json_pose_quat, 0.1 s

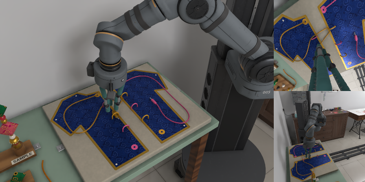R 135 -547 41, -11 -7 -99, -70 71 3, 18. Base. Camera 801 -478 715, -74 2 -67, 5 100 -2
{"arm": {"position": [0.135, -0.547, 0.041], "rotation": [0.062, 0.381, -0.923, 0.010], "gripper": 0.018}, "base": [0.000, 0.000, 0.000]}

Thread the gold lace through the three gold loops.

{"arm": {"position": [0.142, -0.541, 0.041], "rotation": [0.050, 0.310, -0.949, 0.011], "gripper": 0.014}}
